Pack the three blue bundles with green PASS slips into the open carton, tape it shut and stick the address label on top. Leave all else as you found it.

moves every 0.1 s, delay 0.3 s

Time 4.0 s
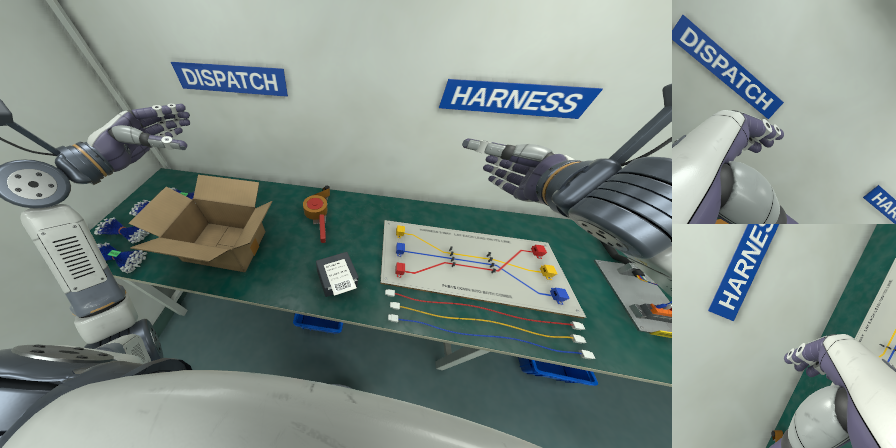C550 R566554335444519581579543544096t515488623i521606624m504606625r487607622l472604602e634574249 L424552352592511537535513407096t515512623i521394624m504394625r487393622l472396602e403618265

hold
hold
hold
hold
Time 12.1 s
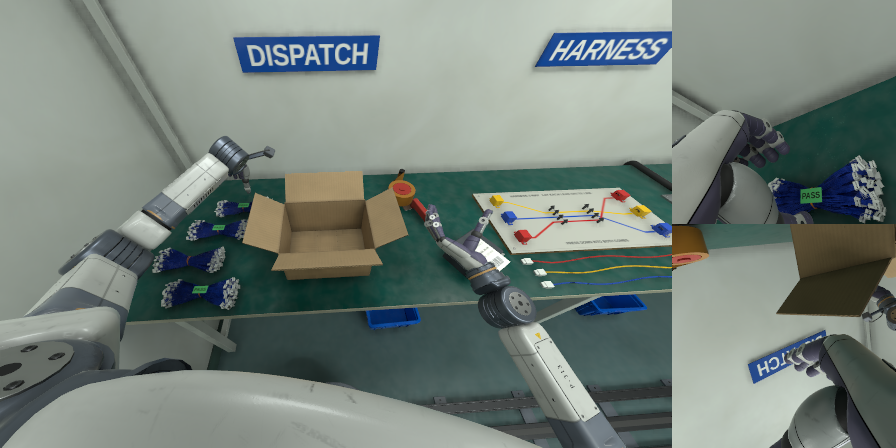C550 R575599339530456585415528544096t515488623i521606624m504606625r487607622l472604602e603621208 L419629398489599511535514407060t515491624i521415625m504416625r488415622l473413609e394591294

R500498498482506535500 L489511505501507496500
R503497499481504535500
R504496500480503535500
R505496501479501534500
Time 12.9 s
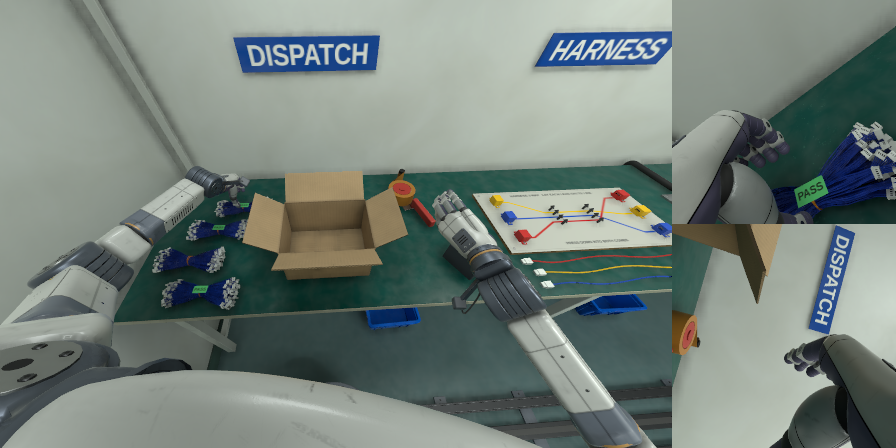C550 R577601337547540579424473559096t515488623i521606624m504606625r487607622l472604602e616612222 L408645401499599514509514401060t515491624i521415625m504416625r488415622l473413609e390590291

R511496505478491530500
R508496504485493521500
R503497502493496510500
hold
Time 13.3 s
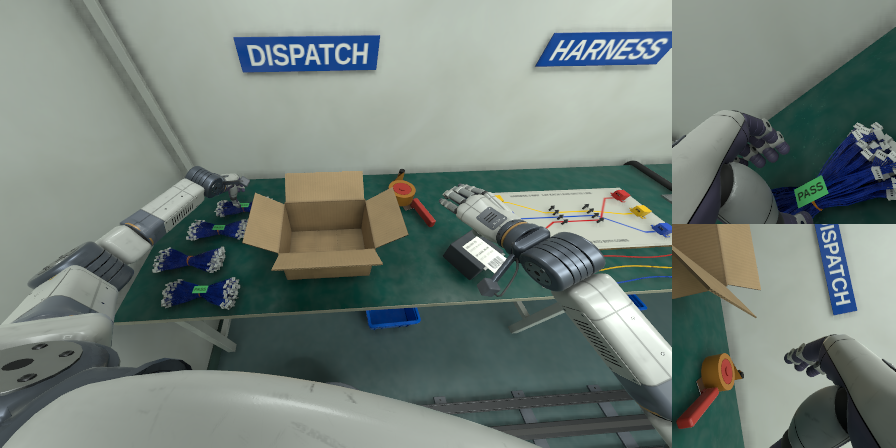C550 R579601338516576563432462563096t515488623i521606624m504606625r487607622l472604602e629596227 L408645401499599514509514401060t515491624i521415625m504416625r488415622l473413609e390590291

R499500499500500501500
hold
hold
L500508500500502500500t500494500i500505500m500505500r500505500l500506500
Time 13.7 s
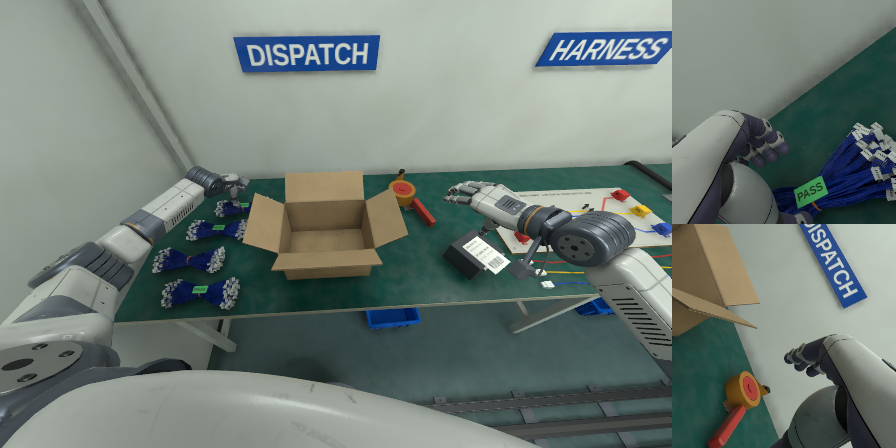C550 R580600339502583555434460564096t515488623i521606624m504606625r487607622l472604602e631592228 L408645401499599514509514401060t515491624i521415625m504416625r488415622l473413609e390590291

L500517500500503500500
L500525500500504500500t500494500i500505500m500505500r500505500l500506500
L500526500500503500500t500496500i500505500m500505500r500505500l500506500
L501525500500502500500t500496500i500505500m500505500r500505500l500506500
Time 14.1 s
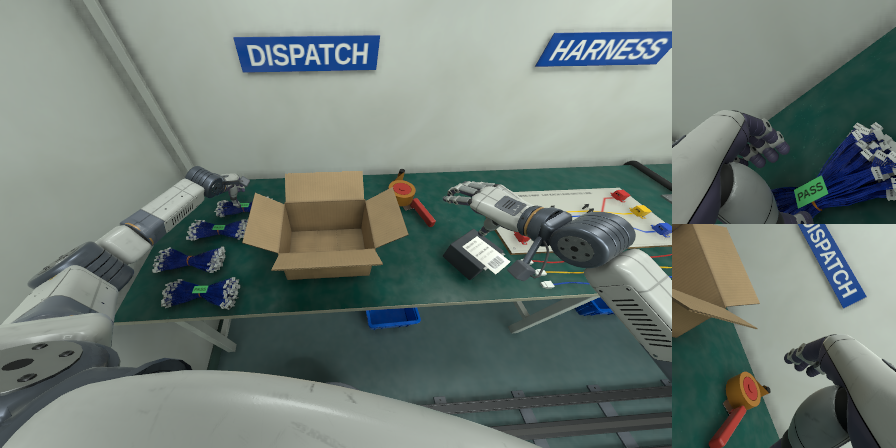C550 R580600339502583555435459564096t515488623i521606624m504606625r487607622l472604602e631592228 L408646401499599514508514401055t515488624i521418625m504418625r488417622l473416609e391591291

L501522500i500505500m500505500r500505500l500506500
L500517501t500496500i500505500m500505500r500505500l500506500
L500512501i500505500m500505500r500505500l500505500
L499507500t500496500i500505500m500505500r500501500l500505500
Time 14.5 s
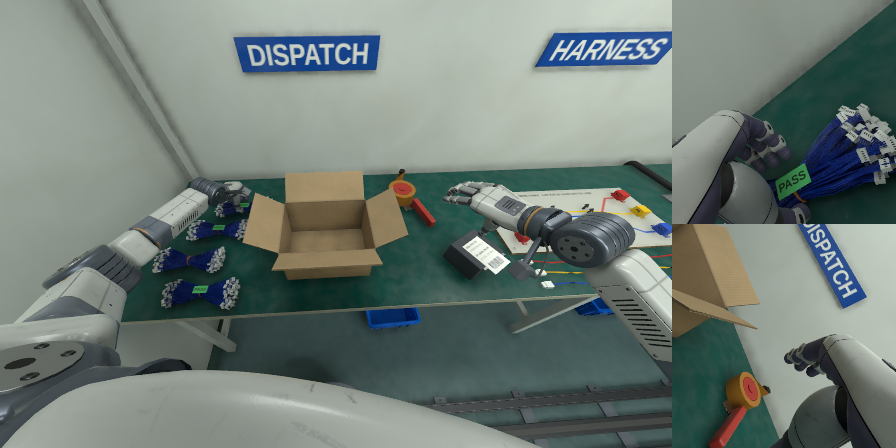C550 R580600339502583555435459564096t515488623i521606624m504606625r487607622l472604602e631592228 L409656401500599514504514401044t515483624i521424625m504425625r488423622l473424609e394594291

L499505499500500500500t500496500i500505500m500505500r500499500l500500501
Lt500496500i500505500m500505500
R499500501 Lt500496500i500501500m500502500
Lt500494499i500505499m500502499r500501500l499500500
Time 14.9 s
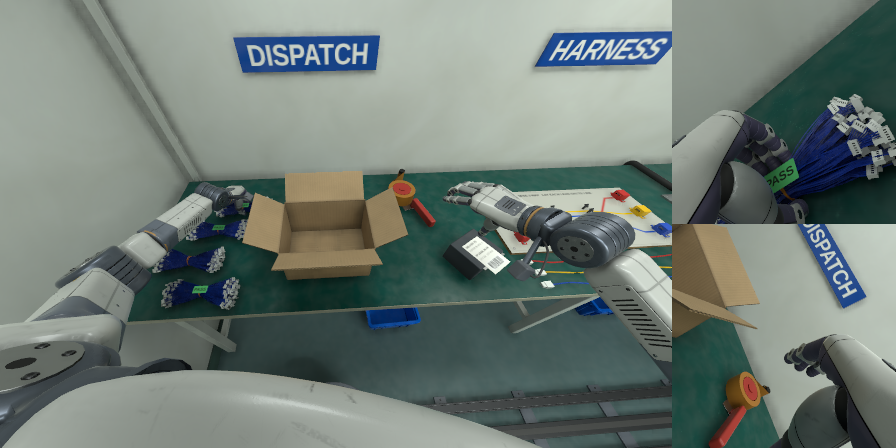C550 R580600339502583555435459564096t515488623i521606624m504606625r487607622l472604602e631593228 L408659402499599515504515401034t515479624i521430626m504431625r488426622l473428609e395595292

Lt501479494i500513496m500506497r500503499
Lt503466487i499520493m500510496r500505499l499502500
Lt504463485i499522493m500512496r500506499l499503500
Lt504463485i499522493m500512496
L500502499
L499498499i500522492l499504500
L499490499
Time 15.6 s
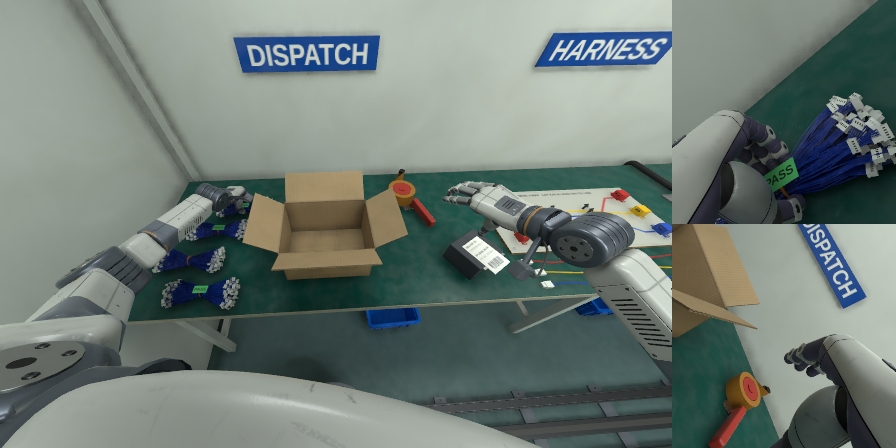C550 R580600339502583555435459564096t515488623i521606624m504606625r487607622l472604602e631593228 L409659402499599515503515401027t515475624i520433625m504433625r487427622l473427609e395595292

L499477499
L501464499t504463484r500505499l500504500
L505451495497499498500t502466486i500520493m501510496e483479498
L511442490495499496500t502463484i499522492m501511496
L515437485493498495500r501504499l500503500
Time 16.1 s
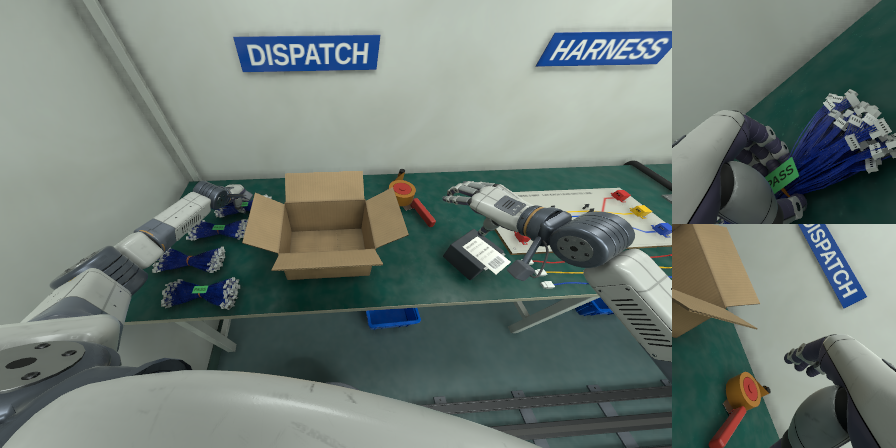C550 R580600339502583555435459564096t515488623i521606624m504606625r487607622l472604602e631593228 L409654401499599514504514401027t517475624i521433625m504434625r487428621l472430609e392592290

L518438482493498495500
L520440479494498495500t501463484
L523442477496498496500
L528445474497498496500
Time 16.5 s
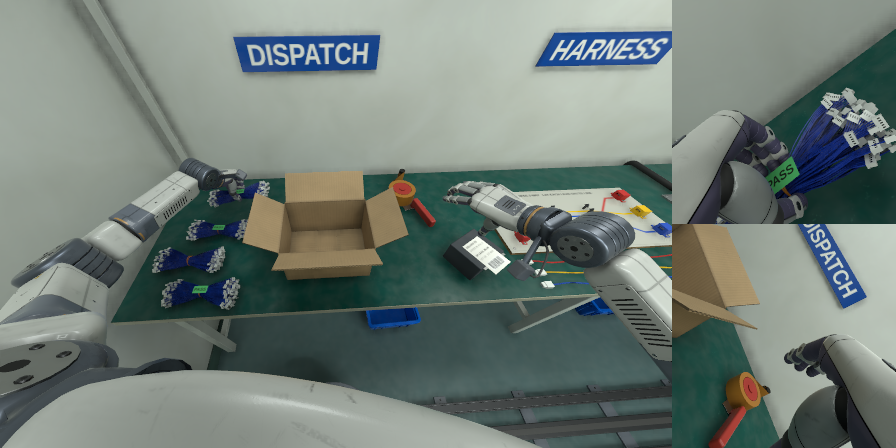C550 R580600339502583555435459564096t515488623i521606624m504606625r487607622l472604602e631593228 L413633397503600508506508400026t517475624i519433625m505434625r488430621l472432609e386584290

L534451472498499497500i501523492m500510496l502503499
L541459470e498489503
L547466469
L553475469500501500500t500463484l501501500
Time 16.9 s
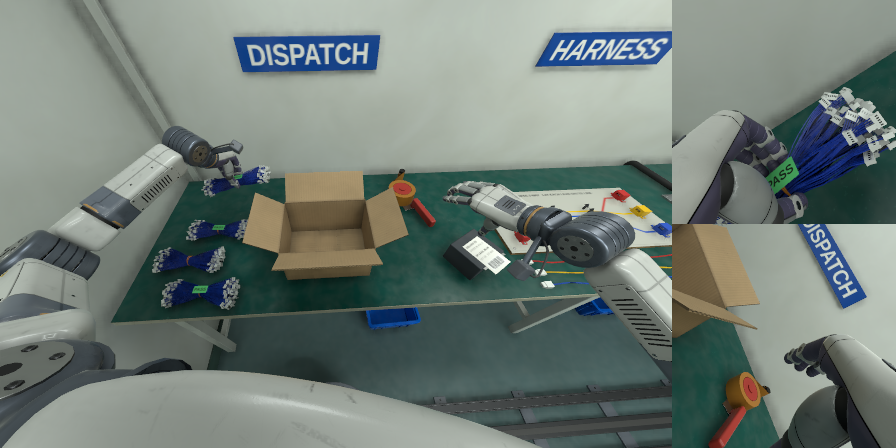C550 R580600339502583555435459564096t515488623i521606624m504606625r487607622l472604602e631593228 L422612388509600503510502400026t517474624i519433625m505435625r488430621l472432609e382578289

L557484471500502500500
L561492474500503501500
L562498476499503503500
L562504477499502503500
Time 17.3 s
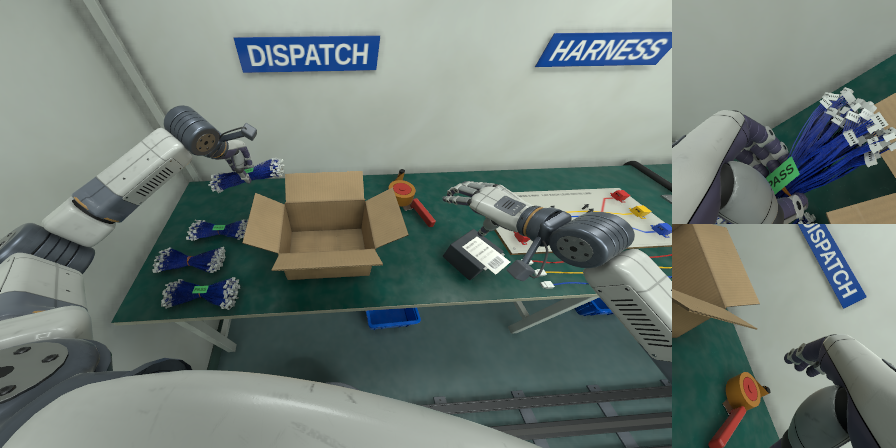C550 R580600339502583555435459564096t515488623i521606624m504606625r487607622l472604602e631593228 L441600376509600503509503400026t517475624i520433625m504435625r488430621l473432609e385578292

L561509477498502503500t499463484l500501500e538512526
L560515477498501503500e541513524
L557519477498500504500e543514522
L554522477499499504500e543517518
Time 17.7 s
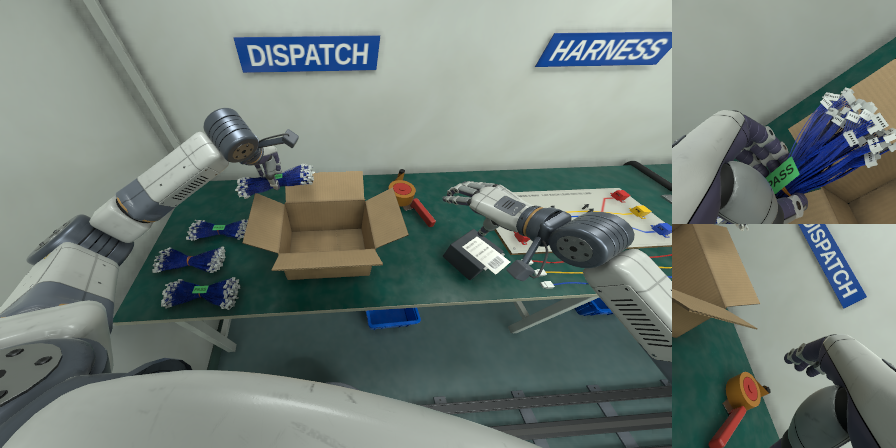C550 R580600339502583555435459564096t515488623i521606624m504606625r487607622l472604602e631593228 L464600367506600502506502400026t517475624i520433625m504435625r488430621l473432609e397583302

L546522480499499503500e539515513
L529515487
L512507494
hold
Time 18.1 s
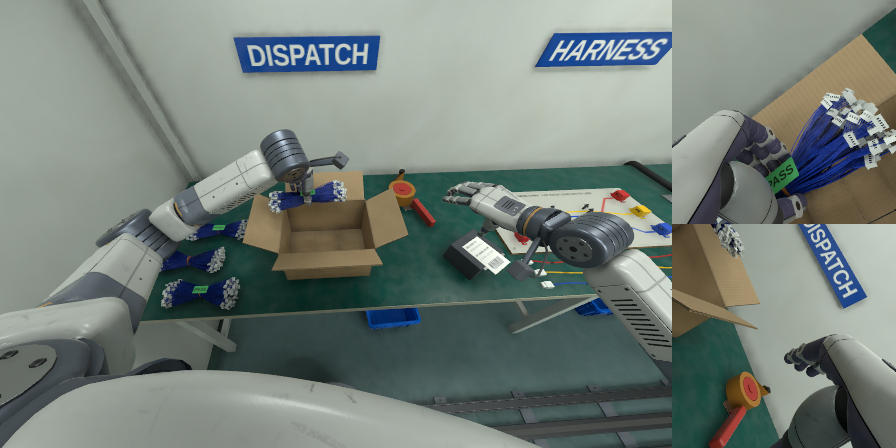C550 R580600339502583555435459564096t515488623i521606624m504606625r487607622l472604602e631593228 L486607358501600501506500400026t517475624i520433625m504434625r488430621l473432609e414588310

hold
hold
L501512501t498463484i500522492l501502500
L501526502
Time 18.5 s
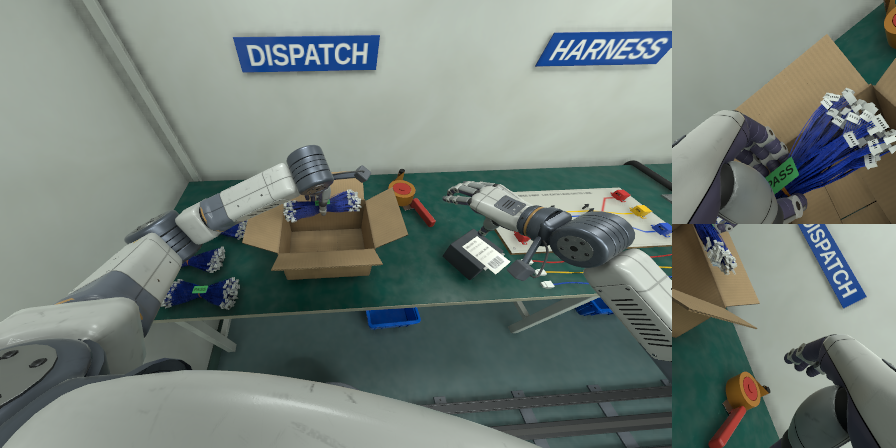C550 R580600339502583555435459564096t515488623i521606624m504606625r487607622l472604602e631593228 L491610356500600500507500400026t517475624i520433625m504434625r488430621l473432609e416590310

L500540503
L500546504
L500553503e497516487
L501555502
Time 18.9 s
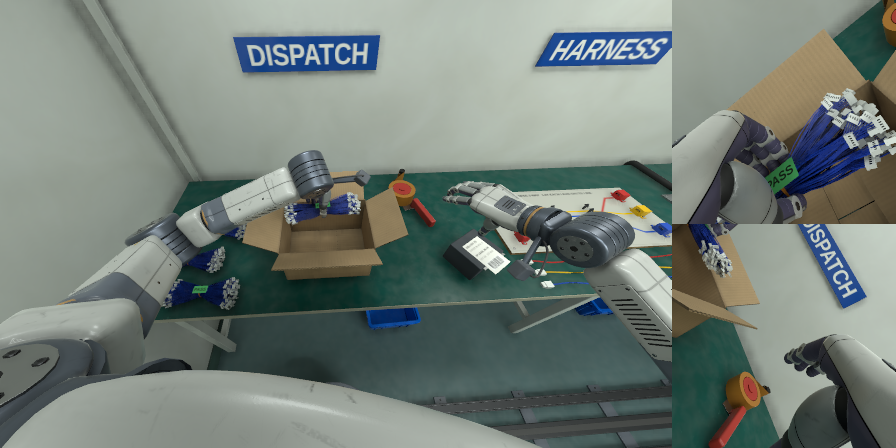C550 R580600339502583555435459564096t515488623i521606624m504606625r487607622l472604602e631593228 L491616356500600500506500400026t516475624i520433625m504434625r488429621l473431609e415593308

L500554501
L500551500
L500545500
L500538499
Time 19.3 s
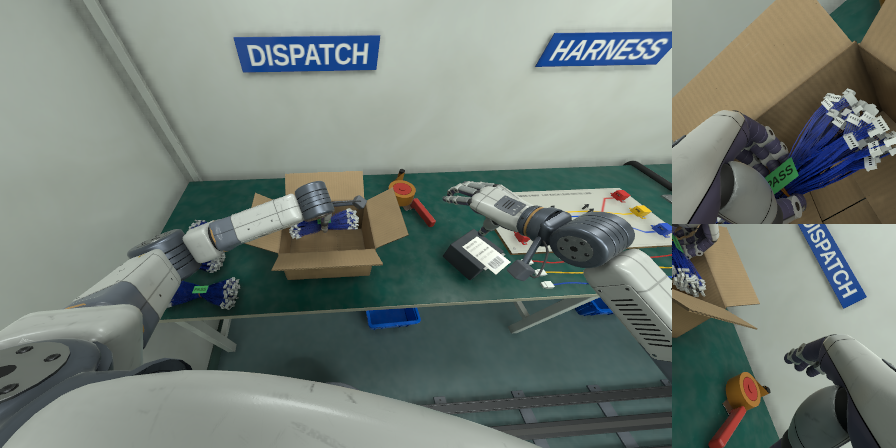C550 R580600339502583555435459564096t515488623i521606624m504606625r487607622l472604602e631593228 L491637357500600499506499400026t516475624i520433625m504434625r488429621l473431609e415600302

L500527500e502507495
L500518500e501503498
L500509500
hold
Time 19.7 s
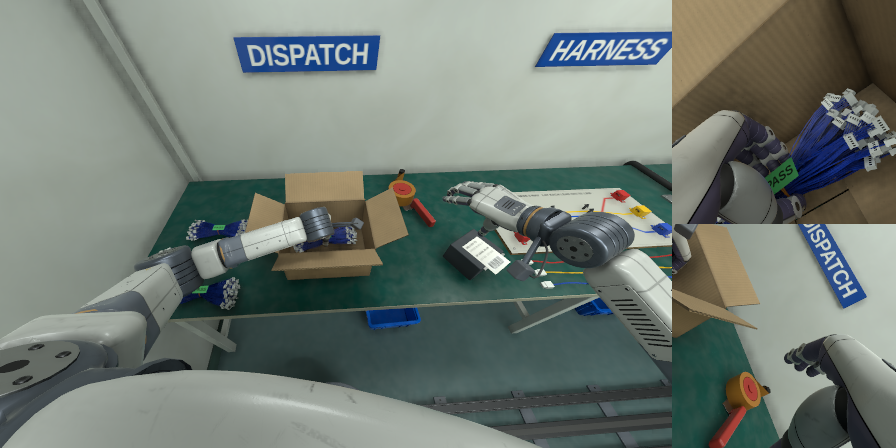C550 R580600339502583555435459564096t515488623i521606624m504606625r487607622l472604602e631593228 L491654357500600500506500400026t516475624i520433625m504434625r488429621l473431609e416605298

hold
Lr499503500l500502500
hold
Lt498480494i501511497m500505498r500502500l500501500
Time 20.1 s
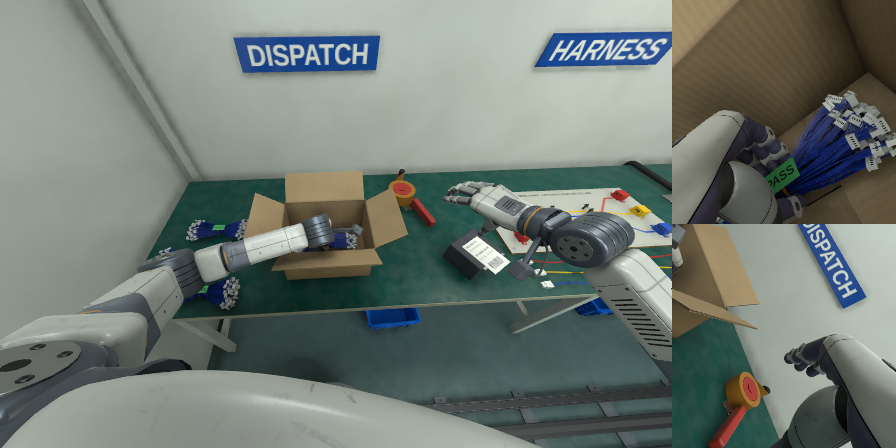C550 R580600339502583555435459564096t515488623i521606624m504606625r487607622l472604602e631593228 L491657358500600500506500400026t516475624i520433625m504434625r488429621l474431609e416605299

Lt501500500i500501500m500501500r501500500l501500500
Lt500502500i500498500m500498500r501498500l500498500
Lt500503500i499496500m500496500r500496500l500495500
Lt499508499i500489500m500489500r500489500l499491500
L500500500500500500500t499517499i500483500m500483500r500486500l499483500
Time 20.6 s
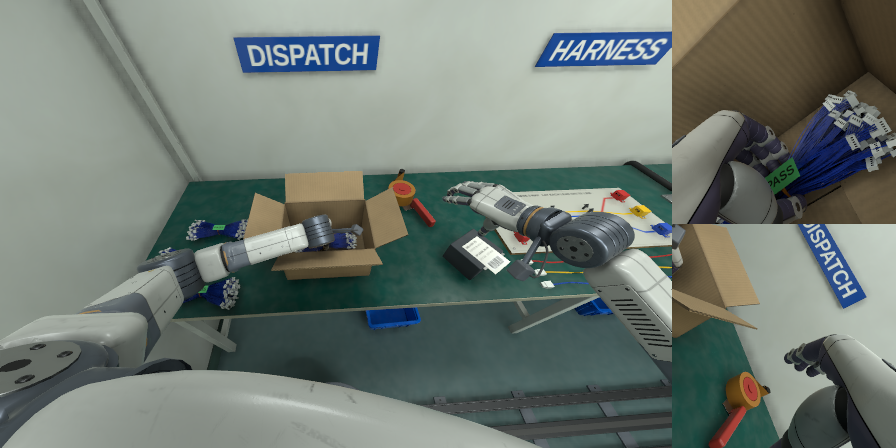C550 R580600339502583555435459564096t515488623i521606624m504606625r487607622l472604602e631593228 L491657358500600500506500400029t516477624i520432626m504434625r488429622l474431609e416605299

L500500500t499513500i501488500r500490500l500490500
Lt500506501r500496500l500494499
Ll499498500
Ll499498500
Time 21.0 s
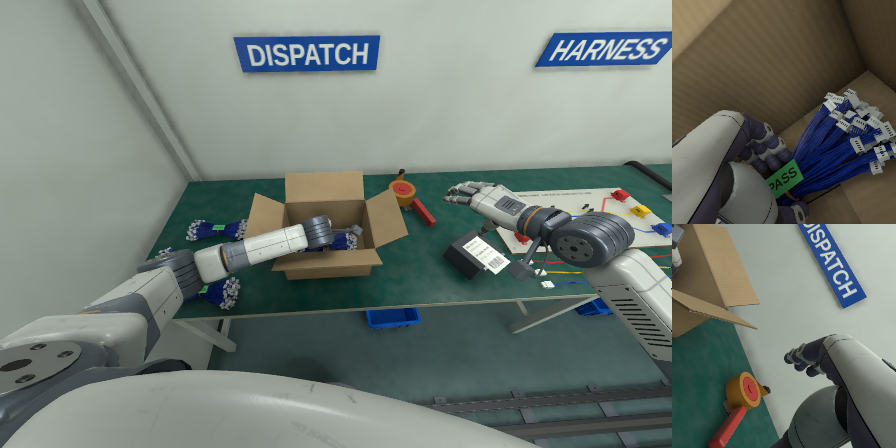C550 R580600339502583555435459564096t515488623i521606624m504606625r487607622l472604602e631593228 L491657358500600500506500400055t515489624i520418626m504420625r488417622l473416610e416605298

Lt500499500
hold
L500498500
L500493500
L500480500
L500463500
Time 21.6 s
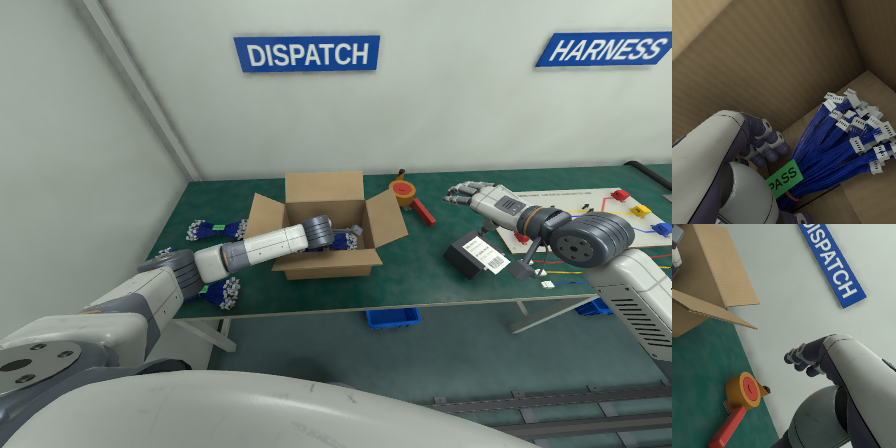C550 R580600339502583555435459564096t515488623i521606624m504606625r487607622l472604602e631593228 L491657358500600500506500400061t515491625i521416626m504416625r488415622l473413609e416605298

L500450500
L500445500e498481514
L500445500e500480516
L500445500e501480516
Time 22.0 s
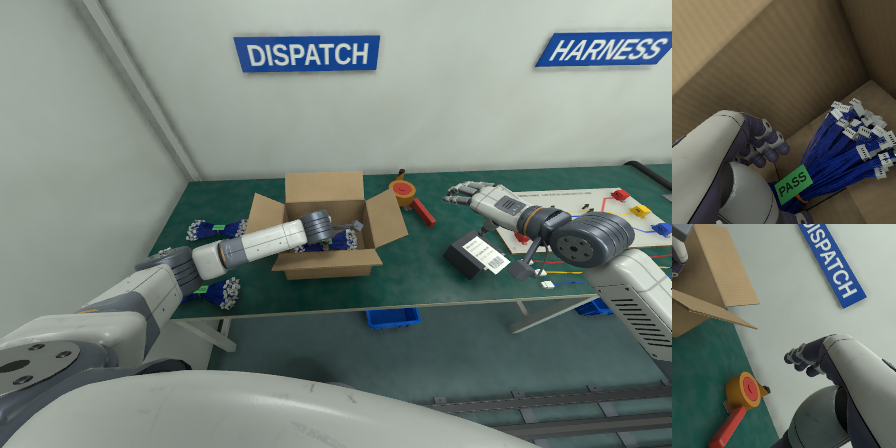C550 R580600339502583555435459564096t515488623i521606624m504606625r487607622l472604602e631593228 L491648357500600500506500400061t515491625i521416626m504416625r488415622l473413609e415602301

L490448506496497497500e497481512
L473454516488492492500e487479507
L457460524483488486500
L449463526482488483500
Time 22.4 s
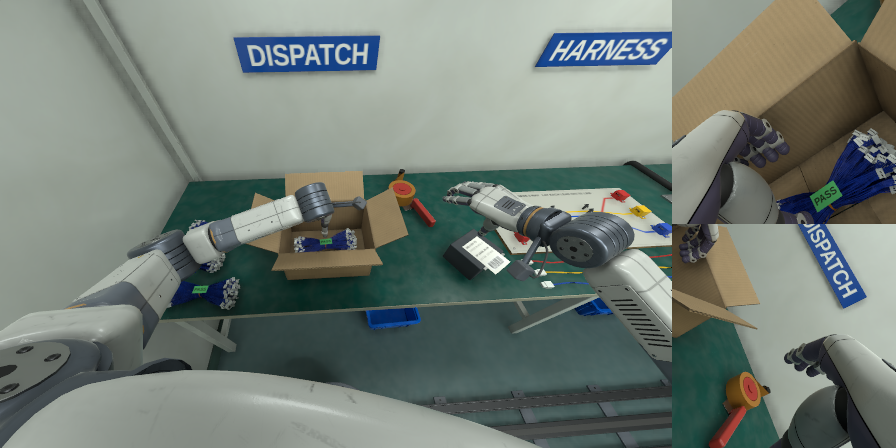C550 R580600339502583555435459564096t515488623i521606624m504606625r487607622l472604602e631593228 L491626357500600500506500400061t515491625i521416626m504416625r488415622l473413609e415594306

L445467525486491481500
L443472523491494479500
L440479521496499477500
L437487520502504475500
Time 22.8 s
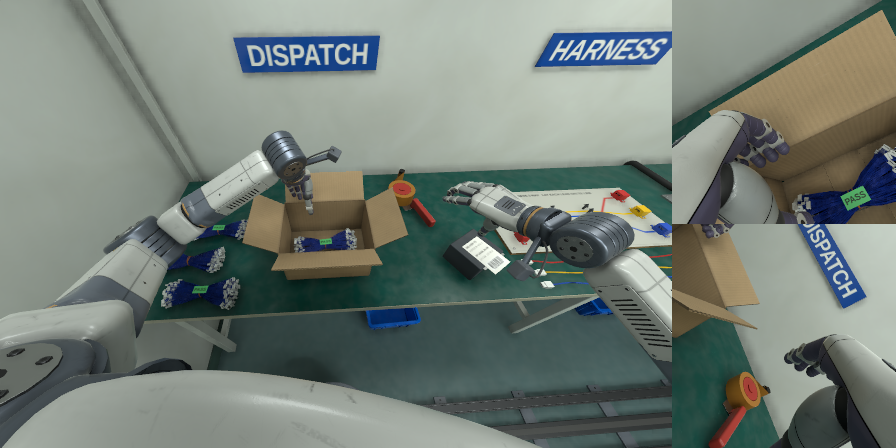C550 R580600339502583555435459564096t515488623i521606624m504606625r487607622l472604602e631593228 L476611365520596481518477404061t515491625i521416626m504416625r488415622l473413609e405588305

L435498518508508476500
L435508515512510479500
L437518511513510483500
L440525507514508487500
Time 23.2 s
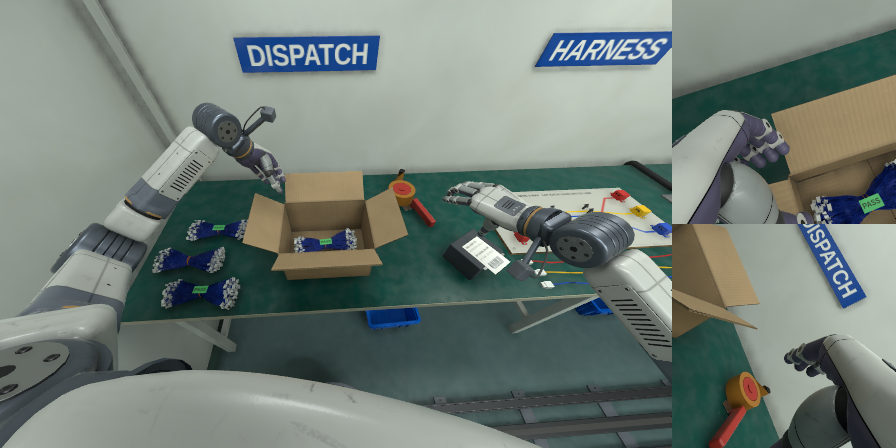C550 R580600339502583555435459564096t515488623i521606624m504606625r487607622l472604602e631593228 L454603373548585477509470405061t515491625i521416626m504416625r488415622l473413609e390586293

L443532503513505492500
L445536499513502497500
L447539496512500500500
L450540494511498502500
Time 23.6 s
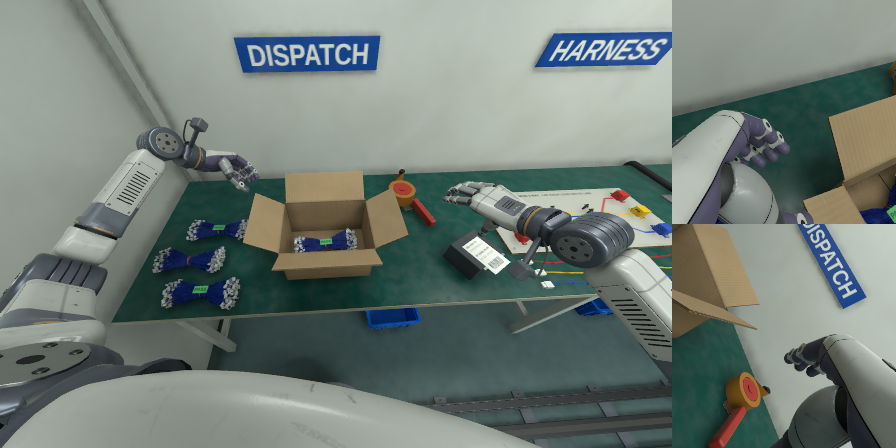C550 R580600339502583555435459564096t515488623i521606624m504606625r487607622l472604602e631593228 L430610377563576485492486401061t515491625i521416626m504416625r488415622l473413609e382590280

L452542493511496504500
L453543491511494506500
L454544489511493507500
L455545488511493507500
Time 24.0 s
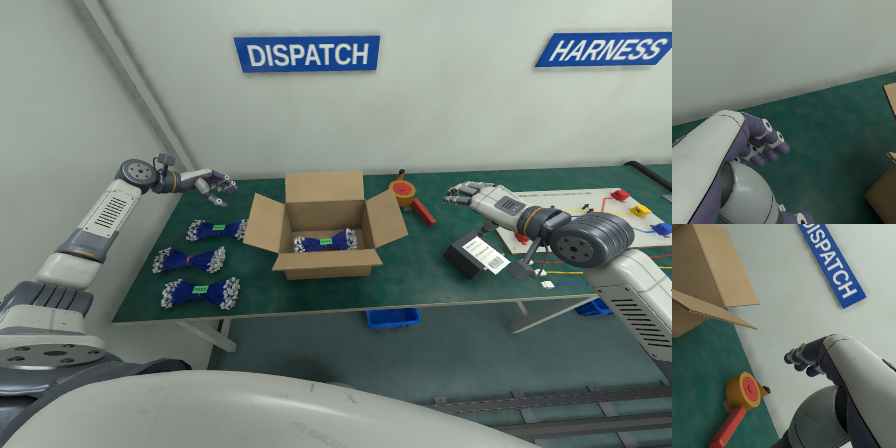C550 R580600339502583555435459564096t515488623i521606624m504606625r487607622l472604602e631593228 L410624376564577497493502400061t515491625i521416626m504416625r488415622l473413609e381595271

L464537490509494506500
L481521494505496504500
hold
hold
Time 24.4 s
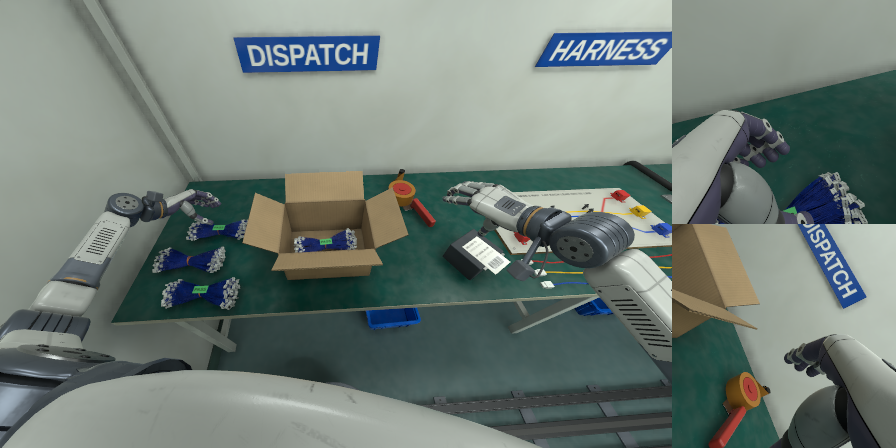C550 R580600339502583555435459564096t515488623i521606624m504606625r487607622l472604602e631593228 L392641373556581514501517401061t515491625i521416626m504416625r488415622l473413609e382601262

hold
hold
hold
L502508501t500496500i500504500m500505500r500505500l500504500
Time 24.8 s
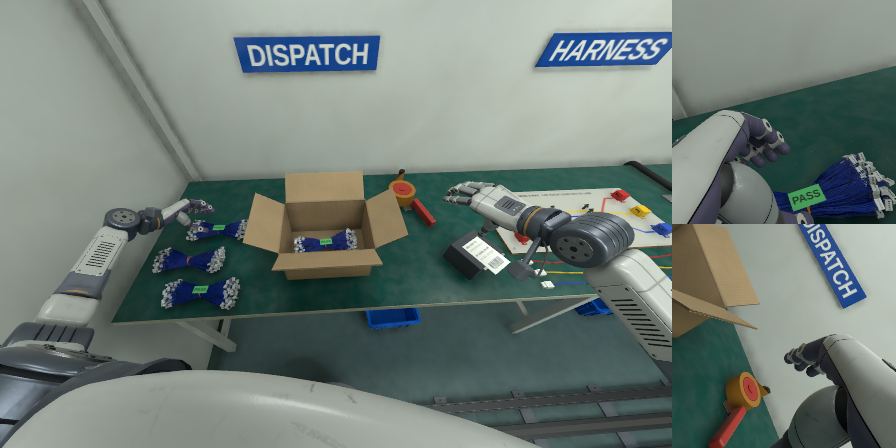C550 R580600339502583555435459564096t515488623i521606624m504606625r487607622l472604602e631593228 L389644372554582518503519402061t515491625i521416626m504416625r488415622l473413609e382602261

L505516501
L508524501t500496500i500505500m500505500r500505500l500504500e508508504
L509524502t500496500i500505500m500505500r500505500l500504500
L508524502t499496500i500505500m500505500r499505500
L507522501t499496500i500505500m500505500r499505500l500504500
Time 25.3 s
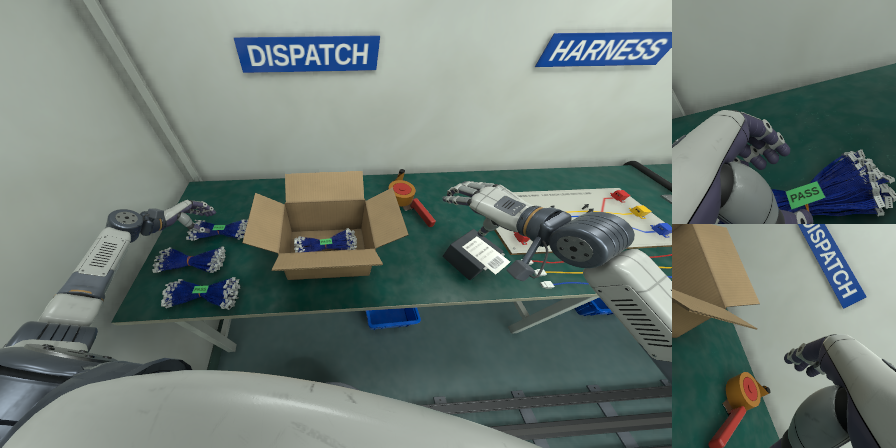C550 R580600339502583555435459564096t515488623i521606624m504606625r487607622l472604602e631593228 L390648372554582518503519402054t516488625i521419626m504420625r488419622l473417609e384604262

L505517501t500496500i500505500m500505500r500505500l500504500
L503512500t500496500i500506500m500505500r500505500l499499500
L501507500t500495500i500506500m500505500r500505500
Lt500495500i500506500m500505500r500505500
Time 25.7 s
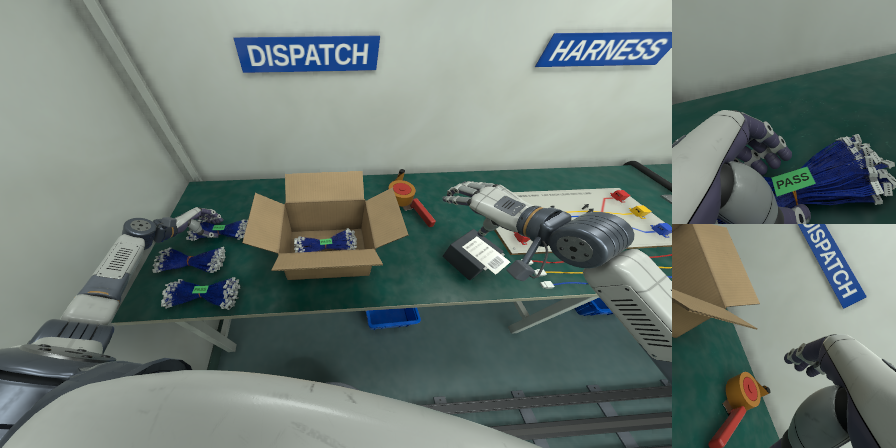C550 R580600339502583555435459564096t515488623i521606624m504606625r487607622l472604602e631593228 L393657373554582518503520402043t515483625i521425626m504426625r487425622l474420609e388607264

L500503499t500495500i500506500m500505500r500506500
Lt500499500i500501500m500505500r500500499
Lm500505500
Lt500498499i500503499m499500500r500501499
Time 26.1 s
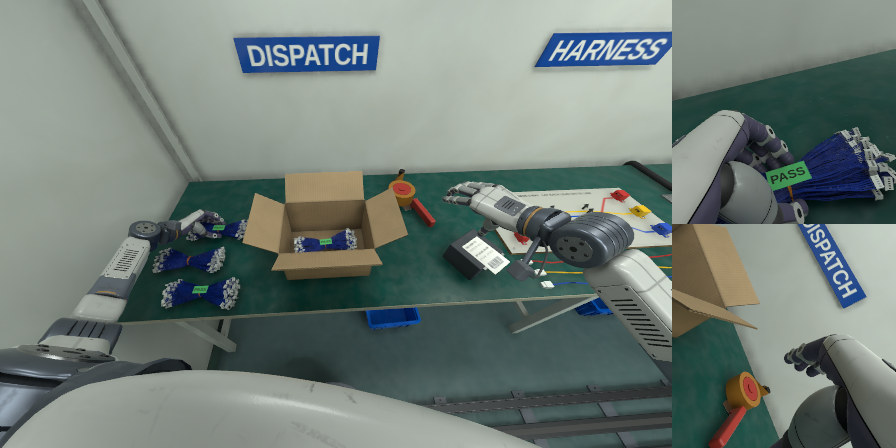C550 R580600339502583555435459564096t515488623i521606624m504606625r487607622l472604602e631593228 L393659373554582518502520402032t515479625i521431626m504432625r487430622l474418609e389608265

Lt501483496i500511497m500503498
Lt503468490i500519495m500507497r500503499l499502500
Lt505459483i500524491m501511495r500505499l499503500
L499501499t504461484l499504501
L499496499i499524491m500511495r500506499l499504501
L500489499
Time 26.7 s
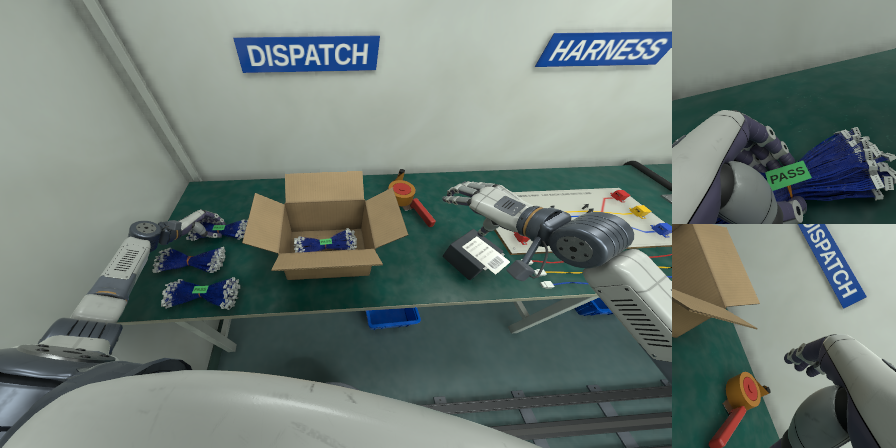C550 R580600339502583555435459564096t515488623i521606624m504606625r487607622l472604602e631593228 L393659373554583518502520402027t515476624i521433626m504435625r487430621l474418609e389608265

L500476499500500499500t504461484m500511496l499502500
L501464502500500499500t503464485i499522492m501510496
L503453511496500498500t502471490i499518494m501507497
L507446521492499496500t502468488i499520493m500508497l500501500
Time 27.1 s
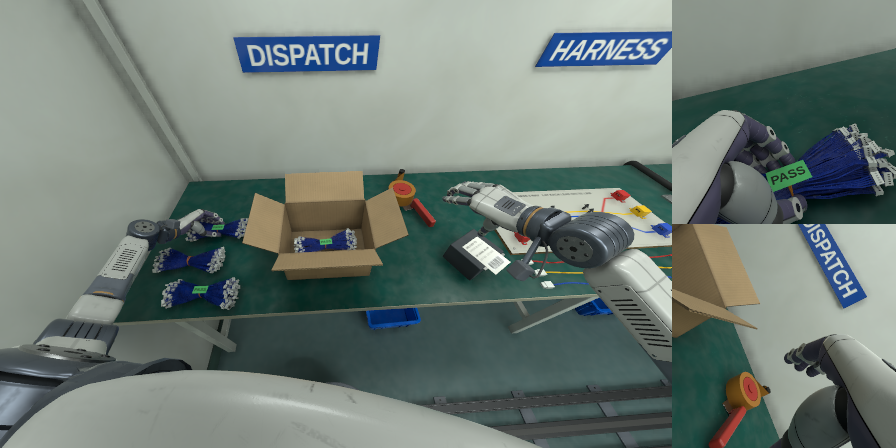C550 R580600339502583555435459564096t515488623i521606624m504606625r487607622l472604602e631593228 L393655372554582517502519402027t516476624i521433626m504436625r487431621l473421610e387606263

L512442526490499495500t502464486i500522493m500509497
L518442524490499495500t503461483i500524491m500510496l500502500
L523443518492499495500r501505499
L529444513493499495500l500502500e495477519
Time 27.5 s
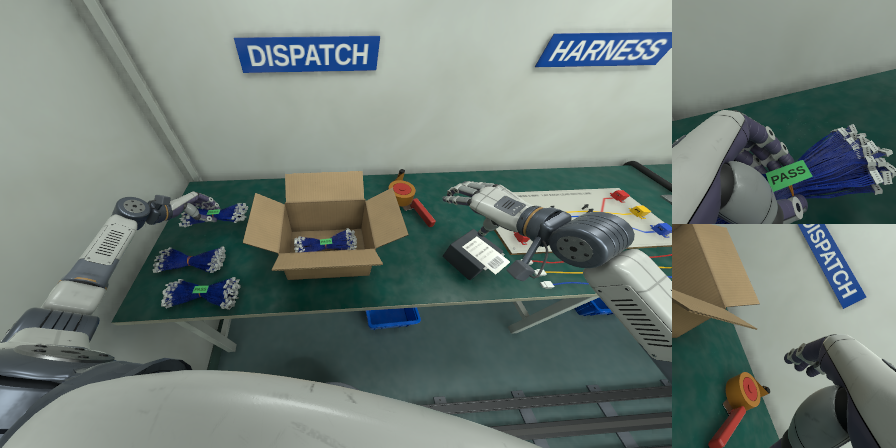C550 R580600339502583555435459564096t515488623i521606624m504606625r487607622l472604602e631593228 L396636379557581511504511401027t516476624i520433625m504436625r487432621l473421609e382598269

L536449506494499495500l500502500
L542452500494498496500
L548460492495498498500
L552465487496498500500
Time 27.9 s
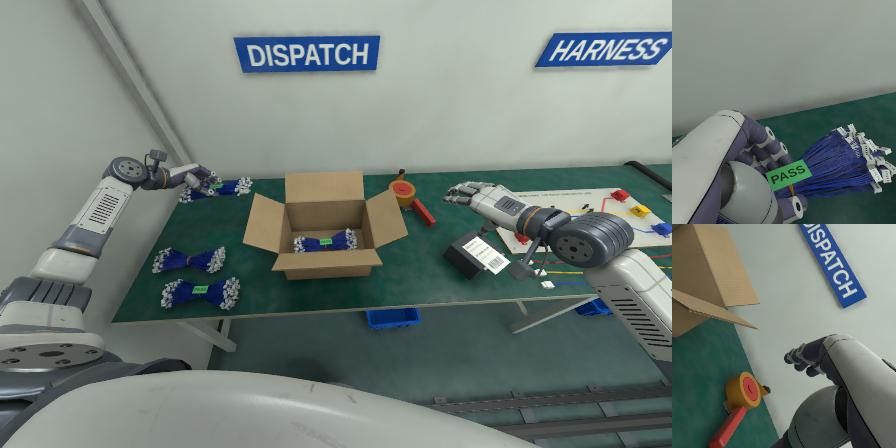C550 R580600339502583555435459564096t515488623i521606624m504606625r487607622l472604602e631593228 L407615384562578504505500400026t516475624i519433626m504436625r488432621l473423609e380589277

L556473482497498502500t501462484i501525491l500502500
L558480479497498504500
L560488477496498506500
L560492477496498507500
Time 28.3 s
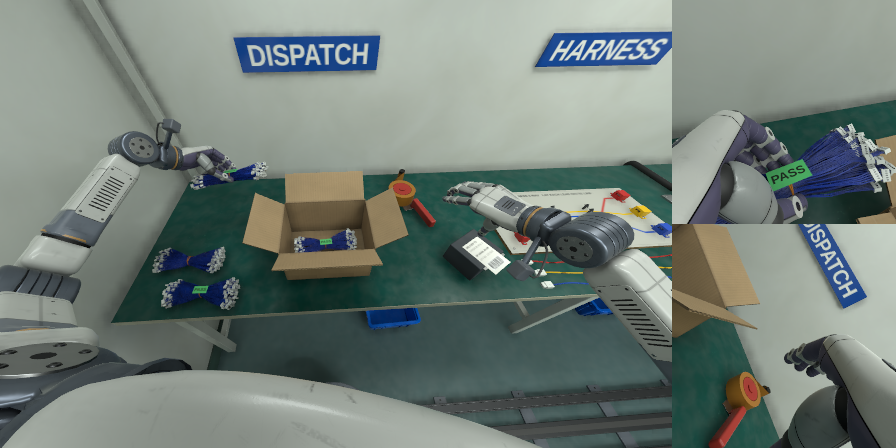C550 R580600339502583555435459564096t515488623i521606624m504606625r487607622l472604602e631593228 L426601380562578501508495400026t516475624i519433626m504436625r488432621l473424609e378585278

L561498477497499508500
L561503477498499509500
L562508477499501509500
L560512478500502509500
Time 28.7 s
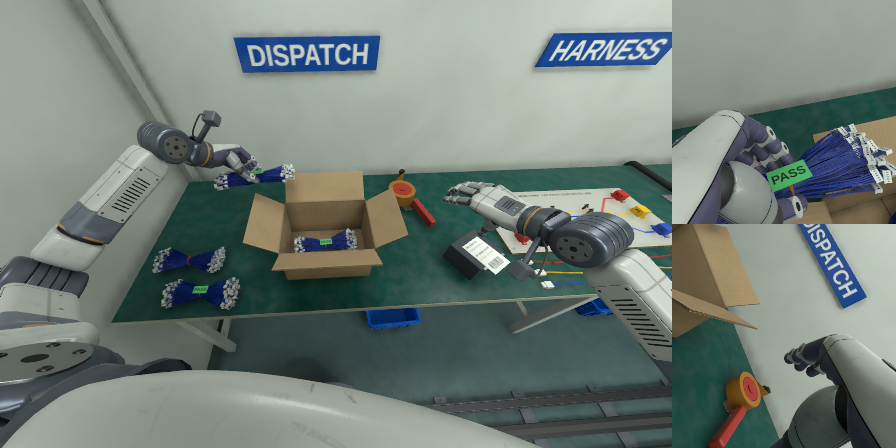C550 R580600339502583555435459564096t515488623i521606624m504606625r487607622l472604602e631593228 L449598371555584499512491401026t516476624i521433626m504436625r488432621l473424609e382586283

L559516478502503508500
L557519478504503506500
L554521478505504504500
L548520480506504502500t500461483
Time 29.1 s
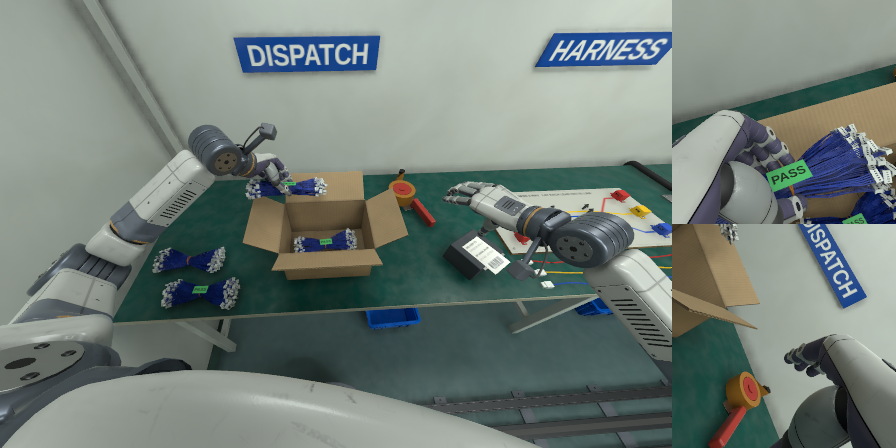C550 R580600339502583555435459564096t515488623i521606624m504606625r487607622l472604602e631593228 L472603363544590498511493401026t516476624i521433626m504436625r488432621l473424609e393592292

L530513487504503501500
hold
hold
hold
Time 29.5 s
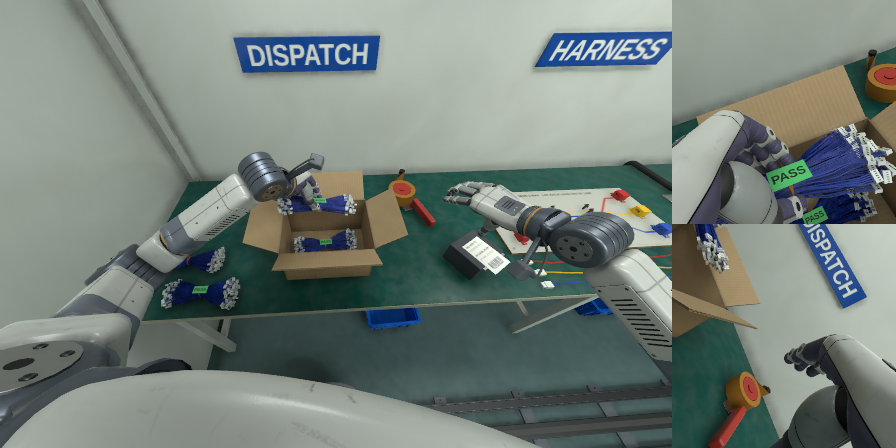C550 R580600339502583555435459564096t515488623i521606624m504606625r487607622l472604602e631593228 L490610356541591503507500400026t516476624i521433626m504436625r488432621l473424609e403600295

L499500500
L500502500
L500512501
L500525503
